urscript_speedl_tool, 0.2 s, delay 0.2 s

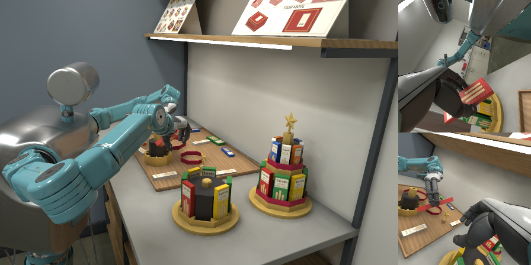R -65 334 878, 1 89 45, 64 -35 69, 36, tips 15 21 125, 21 72 126, 4 72 125. L -101 361 1029, 33 79 -52, 34 41 85, 40, tips 15 -17 124, 21 -72 125, 4 -73 125. Base. Camera 568, 1 32 95, 100 -3 0

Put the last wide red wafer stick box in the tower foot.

speedl(in_tool([0.024, -0.008, -0.017, -0.01, 0.13, -0.68]), a=5) # right
rq_move(159) # right
set_thumb([0.000, 0.000, 0.000]) # right
set_index([0.000, 0.000, 0.000]) # right
set_middle([0.000, 0.000, 0.000]) # right
speedl(in_tool([0.006, -0.051, 0.049, 0.15, -0.02, 0.69]), a=5) # left
rq_move(187) # left
set_thumb([0.000, 0.000, 0.000]) # left
set_index([0.000, 0.000, 0.000]) # left
set_middle([0.000, 0.000, 0.000]) # left
set_base([0.000, 0.000, 0.00])
